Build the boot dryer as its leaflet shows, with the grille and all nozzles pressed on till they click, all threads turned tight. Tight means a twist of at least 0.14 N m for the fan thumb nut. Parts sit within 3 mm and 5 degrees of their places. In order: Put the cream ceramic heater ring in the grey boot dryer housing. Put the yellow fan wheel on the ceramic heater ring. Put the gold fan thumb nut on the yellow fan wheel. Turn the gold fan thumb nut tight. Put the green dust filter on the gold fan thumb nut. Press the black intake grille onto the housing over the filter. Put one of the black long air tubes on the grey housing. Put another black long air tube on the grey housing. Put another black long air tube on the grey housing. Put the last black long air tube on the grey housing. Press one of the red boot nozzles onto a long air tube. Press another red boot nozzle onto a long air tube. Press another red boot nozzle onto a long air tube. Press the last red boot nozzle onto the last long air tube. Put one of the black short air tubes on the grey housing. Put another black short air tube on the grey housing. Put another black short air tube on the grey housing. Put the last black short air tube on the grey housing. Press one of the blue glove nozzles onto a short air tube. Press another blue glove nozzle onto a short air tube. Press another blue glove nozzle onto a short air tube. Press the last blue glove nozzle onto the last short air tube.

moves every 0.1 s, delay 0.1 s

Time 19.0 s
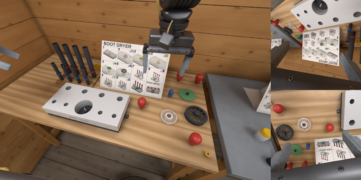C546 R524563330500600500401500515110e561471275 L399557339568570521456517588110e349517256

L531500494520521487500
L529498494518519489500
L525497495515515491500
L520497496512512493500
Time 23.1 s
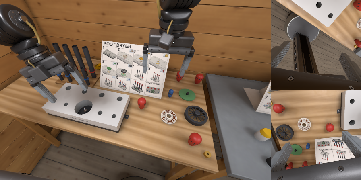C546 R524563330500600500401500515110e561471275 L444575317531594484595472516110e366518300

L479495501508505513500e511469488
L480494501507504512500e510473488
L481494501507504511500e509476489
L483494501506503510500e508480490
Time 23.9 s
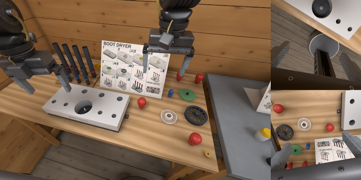C546 R524562330500600500401500515110e561471275 L430571318502600499600498504110e373498291

Le501496498
hold
hold
R502506500500502500460e505504506
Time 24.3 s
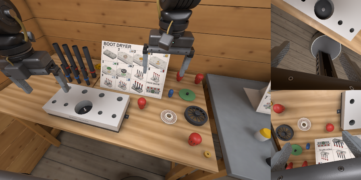C546 R524563330500600500401500515110e561471275 L429571318500600500600500503110e373497290

R505514501500504500460e511508512
R509524502500507500460
R511531503500510500460
R513540503500512500468
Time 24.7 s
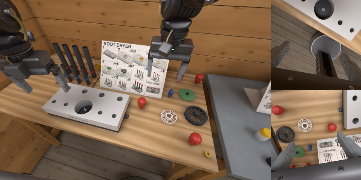C546 R526569331500600500402500522083e564473279 L429571318500600500600500503110e373497290

R515545504500514500500e518524530
R516548504500515500500e521529534
R516549504500515500500e523534535
R517550504500515500500e524538534
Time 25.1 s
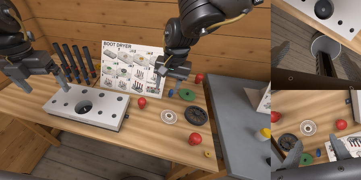C546 R532588332500600500409500541058e571483290 L429571318500600500600500503110e373497290

R516550504501515500500e524543533
R517551504501516500500e524547531
R516550504500515500500e521546527
R516551504500515500500e521549525
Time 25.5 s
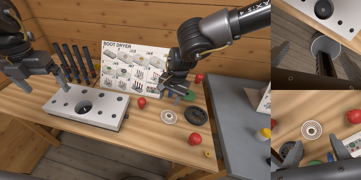C546 R538608334500600500420500560058e580499303 L429571318500600500600500503110e373497290

R515549504501515500500e517546520
R514546503501514500500e515543516
R512540503500512500500e514541512
R509533502500510500500e511535509
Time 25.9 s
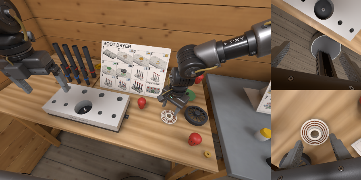C546 R544628335500600500433500575058e587518312 L429571318500600500600500503110e373497290

R507527502500508500500
R503518501
R501513500
hold
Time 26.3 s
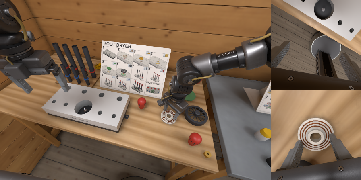C546 R547638336500600500440500580058e591529315 L429571318500600500600500503110e373497290

hold
R500500500
hold
R500500500500501500500
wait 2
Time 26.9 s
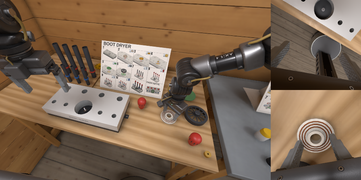C546 R547639336500600500441500580058e590531315 L429571318500600500600500503110e373497290

R500506499
R500511499501500499500
R500511499
R500506500
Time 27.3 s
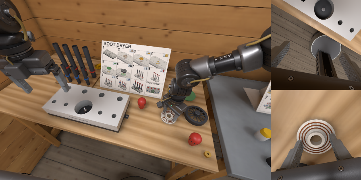C546 R547641336500600500441500581058e590532316 L429571318500600500600500503110e373497290

hold
hold
R500500500500500500460
R500500500500500500460
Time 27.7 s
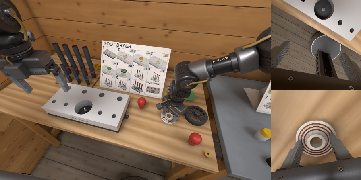C546 R547643336501600501441500581058e590534316 L429571318500600500600500503110e373497290

R500500500500500500460
R500500500500500500460
R500500500500500500490
R500500500500500500490
R500500500500500500490
hold
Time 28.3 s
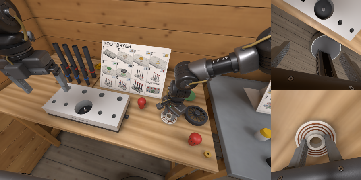C546 R547643336501600500441500581037e590534316 L429571318500600500600500503110e373497290

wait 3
R500493500
R501486500
R502477501500501500500
R503471502500502500500
R505464503500503500500
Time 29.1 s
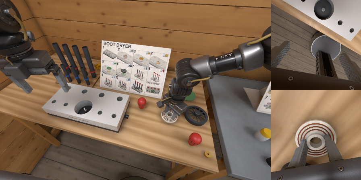C546 R547638336501600501441500581037e591530315 L429571318500600500600500503110e373497290

R507462505500504500500
R508464505500504500500
R507468505500503500500
R505475504500502500500
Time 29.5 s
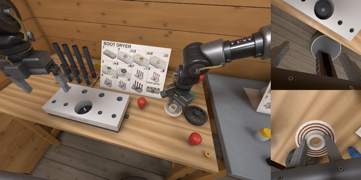C546 R549623338500600501445500584037e594520311 L429571318500600500600500503110e373497290

R504481503
R502490501500501500500
hold
hold
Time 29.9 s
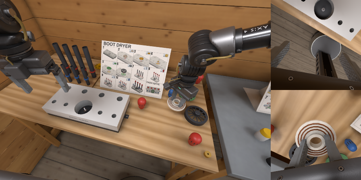C546 R551615339500600501447500585037e595515308 L429571318500600500600500503110e373497290

hold
B500500502
B500500509
B501500520
L499500499 B501500532
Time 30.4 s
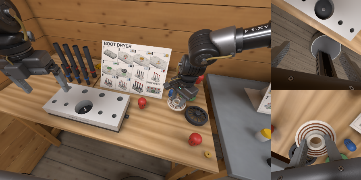C546 R551615339500600501447499585037e595515308 L429571318500600500600500503110e373497290

B501500542
R498499500 L498500499 B501500551
R498499500 B501500560
L499500499 B501500566
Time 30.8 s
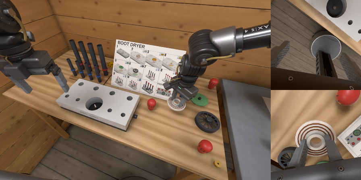C546 R551616339500600501447499585037e595515308 L429571318500600500600500503110e373497289

B502500572
B502500578
L499500500 B502500581
B502500583
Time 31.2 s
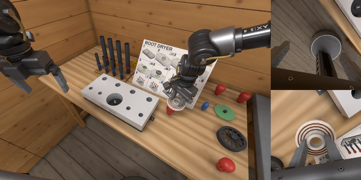C546 R551615339500600501447500585037e595515308 L429571318500600500600500503110e373497289

L499499499500499500500 B502500583
B502500581
B502500578
L501500499 B502500576
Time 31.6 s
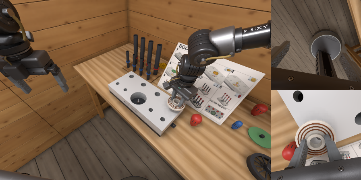C546 R551615339501600501447500585037e595515308 L429571318500600500600500504110e373497289

B502500571
B502500563
L501500500 B501500555
B501500546
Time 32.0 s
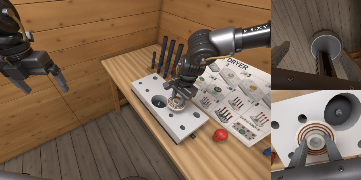C546 R551615339501600501447500585037e595515308 L429571318500600500600500504110e373497289

B501500536
B501500525
R502500500 L502499501 B500500515
L502499501500501500500
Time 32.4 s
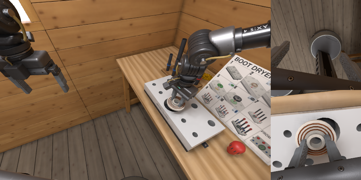C546 R551615339501600501447500585037e595515308 L429571318500600500600500504110e373497290

R502500499
hold
hold
hold
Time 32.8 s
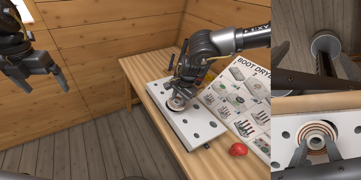C546 R551616339500600501447499585037e595515308 L429571318500600500600500503110e373497290

R500504504
R502508508500501500500
R503512512
R502514513500501500500
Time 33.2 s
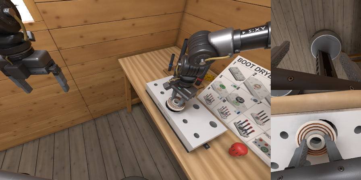C546 R552617341500600501448500585037e595516309 L429571318500600500600500503110e373497290

R501514508
R500511503
hold
hold
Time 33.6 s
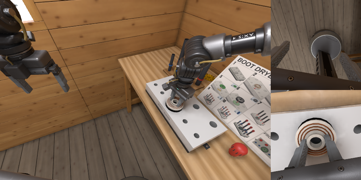C546 R552623344501600500449500586037e594521311 L429571318500600500600500503110e373497290

hold
hold
R500502500
R500505500499501499500
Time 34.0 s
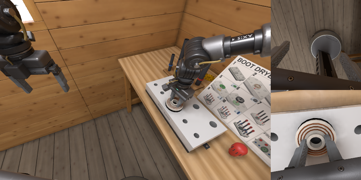C546 R552623344500600501449500586037e594521311 L429571318500600500600500503110e373497290

R501507500
R501508500
R500510500
R500510499
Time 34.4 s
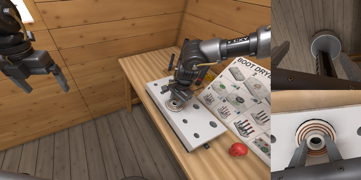C546 R552626344501600500449501586037e593523312 L429571318500600500600500503110e373497290

R500506500
hold
hold
hold
R500509499 L500500507500495500460
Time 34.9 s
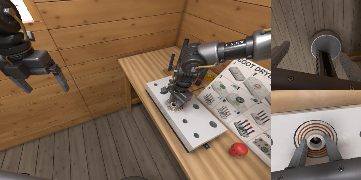C546 R552628344501600500449501586037e593525313 L429571318500600500600500503110e373497290

R500518499 L500500515500489500460
R500522500 L500500521500484500460
R500518501 L501501523500482500460e511494507
R500513500 L500500524500481500460e513490505
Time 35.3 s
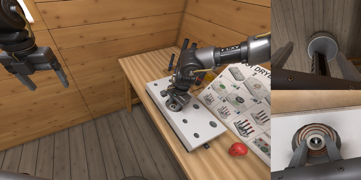C546 R552634344501600500449501586037e592529314 L429571323500600500599500516087e375497292

R500508499501500500510 L500500524500482500460e513492507
R501504499501500500507 L500499522501483500467
R500500500 L500500519501486500500
R500493500 L500500512500491500500
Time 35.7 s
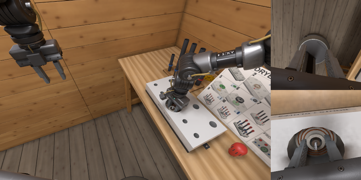C546 R552638344501600501449500586044e592532315 L429571333501600500592500540034e380494295

R500483500 L500500505
R500471500
R501462499
R506456495
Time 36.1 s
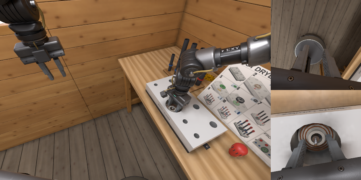C546 R552632344501600501449500586044e593527313 L429571336501600499588500547030e381494296

R514454491499500500500
R520453488e520464476
R524454486e522465473
R526454484e524468471
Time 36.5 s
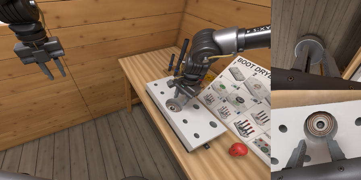C546 R557614341501600500449500586044e599514306 L429571336501600500588500547030e381494296

R526455483e525471469
R526456483e523473468
R526457484e521475467
R526457484499500501500e519476466
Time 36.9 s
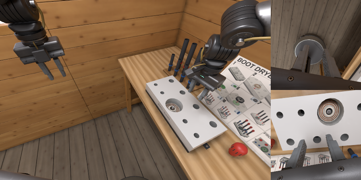C546 R567595334501600500449500586044e608502294 L429571336501600500588500547030e381494297

R525459485 L500500500
R523463486
R519469488
R515476491
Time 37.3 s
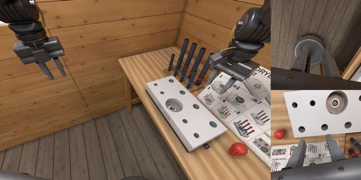C546 R577578328500600500449500586044e615493280 L429571336501600500588500547030e381494297

R511482494
R506490496
hold
R500500500
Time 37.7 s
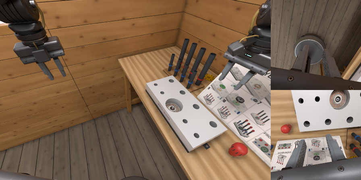C546 R582571325500600500449500586044e618490274 L429571336501600500588500547030e381494297

hold
hold
hold
hold
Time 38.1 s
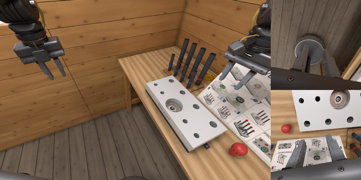C546 R582571325500600500449500586044e617490274 L429571336501600500588500547030e381494297

B507500503
B518500508
B531500513
B543501518
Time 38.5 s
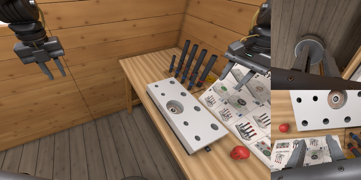C546 R582570326500600500449500586044e617490274 L429570336501600500588499547030e381494297

B553501522
B561501524
L499501501 B564501524
B565502526
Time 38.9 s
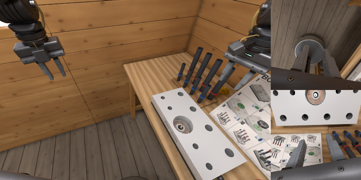C546 R582571325500600500449500586044e617490270 L429571336501600500588500547030e381494294

B563502526
B560501524
B552501519
B543501517
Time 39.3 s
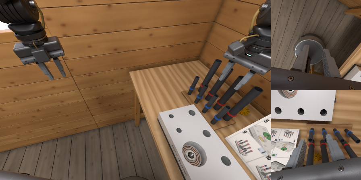C547 R582571325500600499449501586044e617490270 L429571336501600499588500547030e381494294

L501498497 B530501513
B517500506
B506500500
B501500494
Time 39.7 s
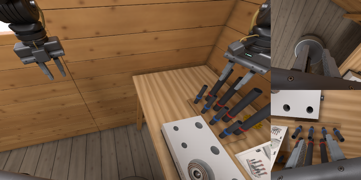C547 R582571325500600499449501586044e617490273 L429571336501600499588500547030e381494295

B500500487
B501500480
B501500473
R501501501 B502500466
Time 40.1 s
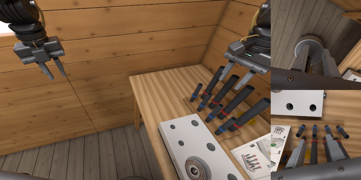C546 R582571325500600500449500586044e617490275 L429571336501600500588499547030e380494296

L501500500 B502500459
R502499498 B503500453
B503500446
B504500441
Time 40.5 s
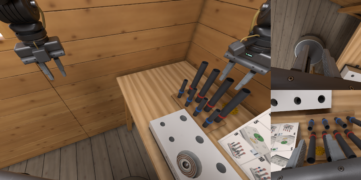C546 R582571325500600500449500586044e617490277 L430571336501600500588499547030e380494295

B504500436
L501499500 B504500431
B504500427
B505500423
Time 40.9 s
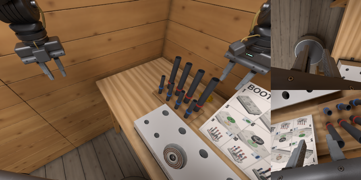C546 R582571325500600499449501586044e616490277 L430571336501600500588500547030e379494293

R501500499 B505500420
B505500418
L500500500 B506500414
B506500413
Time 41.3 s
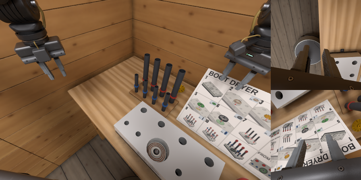C546 R582571325500600499449501586044e616490277 L430571336501600500588500547030e379494293

B505500411
B505500410
B506500412
B506500412
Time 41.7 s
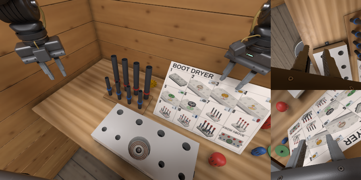C546 R582571325500600499449500586044e616490277 L430571336501600500588500547030e379494293

B505500414
B505500417
B505500419
B505500422
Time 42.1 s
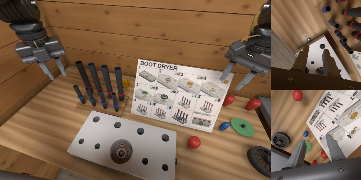C546 R582571325500600499449500586044e616490277 L430571336501600500588500547030e379494293

B505500426
B505500430
B504500436
B504500441
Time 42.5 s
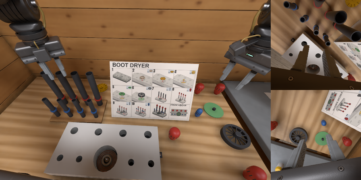C546 R582571325500600500449500586044e616490276 L430571336501600500588500547030e379494294

L499500499 B504500447
B503500452
R499500500 B503500459
R499500500 B502500466
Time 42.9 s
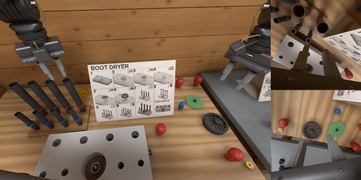C546 R582571325500600500449500586044e617490276 L430571336501600500588500547030e380494295

L499500499 B502500473
B501500480
R499499500 B501500488
L499500499 B501500495
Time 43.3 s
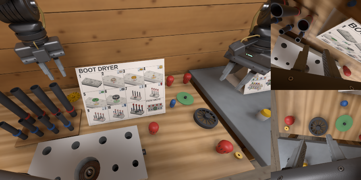C546 R582571325500600500449500586044e617490275 L429571336500600500588500547030e380494296

hold
R499500500 L499500500
R499500500
hold
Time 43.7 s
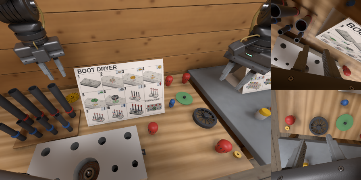C546 R582571325500600499449500586044e618490274 L429571336501600500588500547030e381494297

hold
hold
L495504505
L490509512
L484515520
